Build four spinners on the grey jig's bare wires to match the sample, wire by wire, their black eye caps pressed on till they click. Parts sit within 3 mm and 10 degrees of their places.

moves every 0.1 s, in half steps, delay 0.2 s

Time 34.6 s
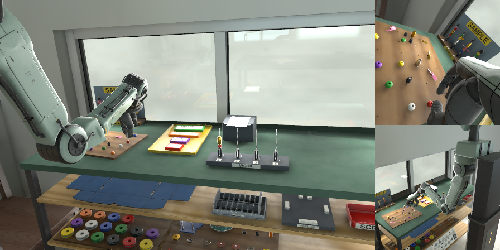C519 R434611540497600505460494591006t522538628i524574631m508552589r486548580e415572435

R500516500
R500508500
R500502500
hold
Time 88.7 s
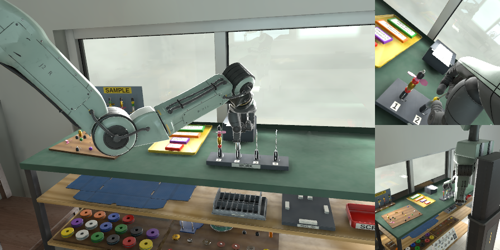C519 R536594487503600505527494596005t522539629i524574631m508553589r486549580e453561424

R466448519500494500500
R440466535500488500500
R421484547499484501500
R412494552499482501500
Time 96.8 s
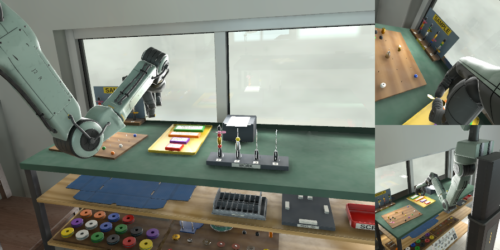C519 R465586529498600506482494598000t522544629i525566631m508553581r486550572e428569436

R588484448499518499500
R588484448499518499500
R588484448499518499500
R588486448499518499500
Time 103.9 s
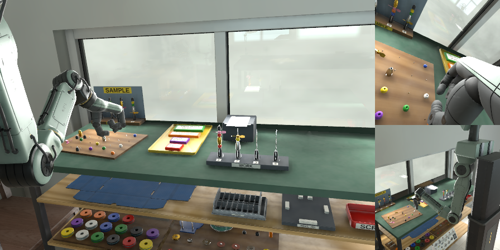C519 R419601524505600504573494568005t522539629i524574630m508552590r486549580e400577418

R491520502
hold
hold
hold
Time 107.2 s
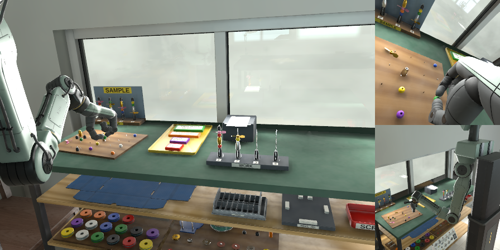C519 R419601524504600504572494569000t522542629i524569631m508553581r486550571e400577417

R595474468500488500500
R595476468499486499500
R594478470499486499500
R595478471501488499500
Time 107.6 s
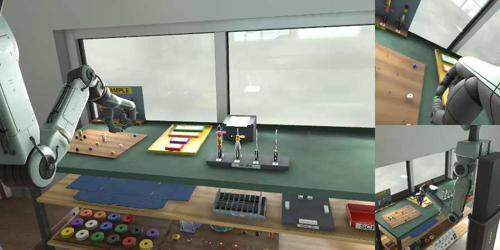C519 R440594517503600504565495576000t522542629i524569631m508553581r486550571e403577414

R597478470501490499500
R595478468499488499500
R594478470499488499500
R595478471499488499500
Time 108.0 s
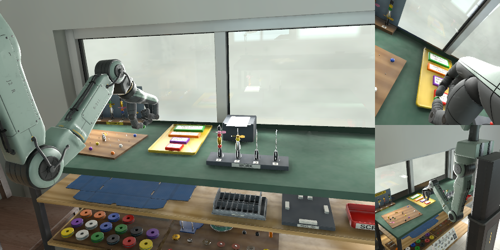C519 R461589510502600505557495582000t522542629i524569631m508553581r486550571e408577417

R594480470499488499500
R595478468501488499500
R597478470501488499500
R597478470499488499500
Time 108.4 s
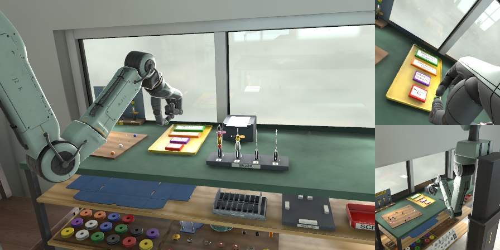C519 R485584503502600506547494588000t522542629i524569631m508553581r486550571e418575422

R597478470499488499500
R595482468499490499500
R595486468499488499500
R597492470500488500500
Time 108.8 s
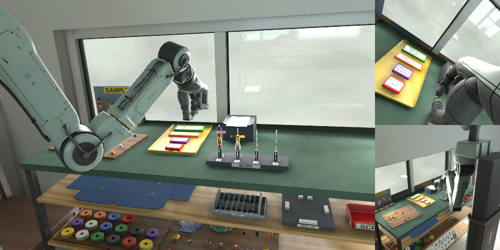C519 R504580497502600505540495592000t522542629i524569631m508553581r486550571e434570425

R597500470500488500500
R591506470501488499500
R584508473500490497500
R565510479
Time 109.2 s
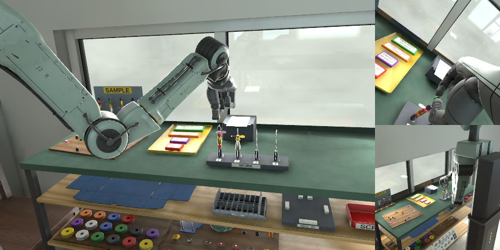C519 R526580490501600505530495595000t522542629i524569631m508553581r486550571e450562426

R539510487
R516506494
R504502499
R500500500500500500500
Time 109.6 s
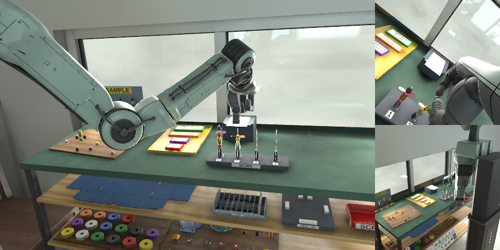C519 R536582487501600505528495596000t522542629i524569631m508553581r486550571e457558425

hold
hold
R500514500
R500524500501500499500
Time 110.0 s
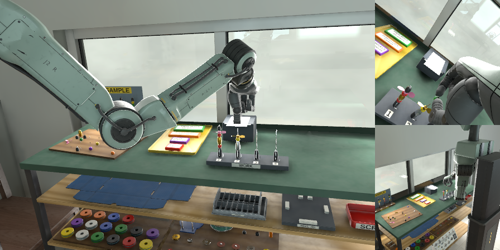C519 R536582487501600505528495596000t522542629i524569631m508553581r486550571e457558425

R499522499
R500514500
R500512500
R500512500
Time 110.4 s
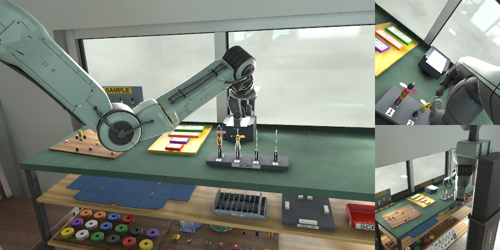C519 R536587486502600506528494596000t522542629i524569631m508553581r486550571e455559425

R500520500
R500528500
R500522500
R500510500t501502499
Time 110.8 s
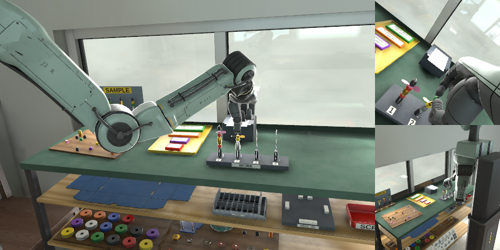C519 R536591486502600506528494596000t522542629i524569631m508553581r486550571e454560424

Rt500501500i500499500
Rt500499500i500501500
hold
Rt500498500i500502500
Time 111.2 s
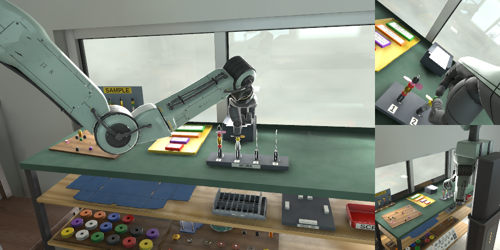C519 R536592486502600506528494596000t522542629i524569631m508553581r486550571e454560424

Rt500497500i499504500m500500502r500499502
Rt500497500i499504500m500501504r500499505
Rm500500506r500499506
Rm500500506r500500505
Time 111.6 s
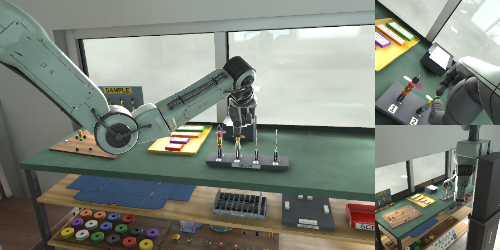C519 R536592486502600506528494596004t522539629i524573631m508553583r486549574e454561424

Ri500501500m500499504r500500503
Rm500500502r500500502
Rm500500502
hold
hold
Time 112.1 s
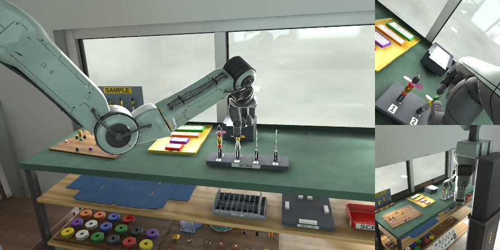C519 R536592486502600506528494596006t522538629i524575631m508552589r486548579e454561424

R500482500
R496464501
R484454503501498501500
R467456508
R440468517499496501500
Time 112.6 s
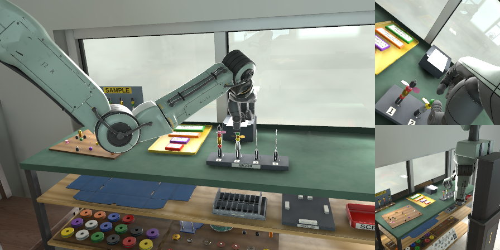C519 R534586487502600506527493596006t522538629i524575631m508552590r486548579e454560425

R415484525499494501500
R402494529500492500500
R399500529500492500500
R401508527500492503500
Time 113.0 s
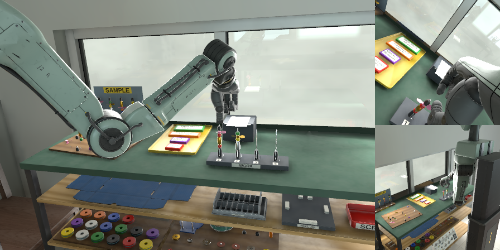C519 R518581492502600506523494597006t522538629i524575631m508552590r486548579e445565425

R401512527500492503500
R399514529499494501500
R399514529499494501500
R401516527501492501500
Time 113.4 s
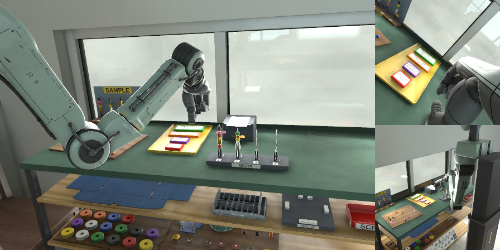C519 R495583498502600506518494598006t522538629i524575631m508552590r486548579e431571424

R402518526501492501500
R402518526500492503500
R401516527500492503500
R399516529501492501500
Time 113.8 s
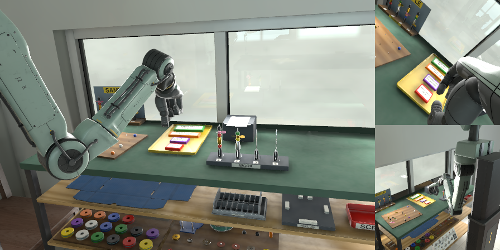C519 R470587504501600505512495599006t522538629i524575631m508552590r486548579e418575421

R401518527500494500500
R402518526500494500500
R404516527501492501500
R402516529501492501500
